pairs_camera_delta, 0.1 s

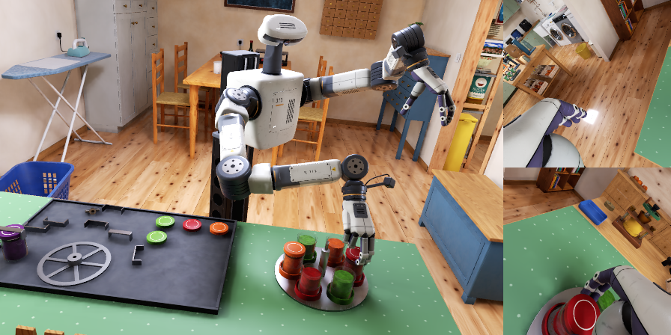R 280 225 991, -9 91 41, 9 42 -90, 50, tips 15 14 124, 24 79 125, 6 80 125, -10 43 56, -22 42 51. L 496 -148 1077, -9 91 42, -75 -33 57, 96, tips 15 12 123, 21 -106 124, 4 -106 125, -13 -107 122, -28 -104 102. Base. Camera 684, 9 -91 -42

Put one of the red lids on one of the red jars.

R: position x=-1 y=+8 z=+3 grip=-15 thumb thumb_x=+2 thumb_y=+22 thumb_z=-4 index index_x=-1 index_y=-11 index_z=-2 middle middle_x=+0 middle_y=-12 middle_z=-3 ring ring_x=+0 ring_y=+0 ring_z=+0 little little_x=+0 little_y=+0 little_z=+0 | L: position x=+0 y=+0 z=+0 | base forward=+0 left=+0 turn_left=+0.0
